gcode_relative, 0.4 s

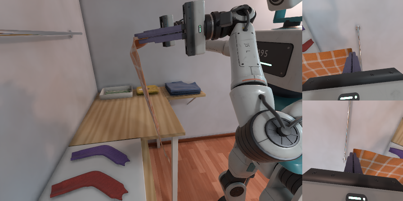R 559 -229 1309, 97 21 -10, -11 -1 -99, 2. L 548 40 1309, 99 -14 -10, 10 0 99, 2. Base. Camera 567 512 1322, -6 -92 -40, -99 9 -6

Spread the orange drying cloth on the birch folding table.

T1 G91 G1 X1.5 Y19.1 Z-0.9 A0.0 B0.4 C-0.5 S0.0
T2 G91 G1 X3.7 Y19.8 Z-0.9 A0.1 B0.4 C-0.5 S0.0
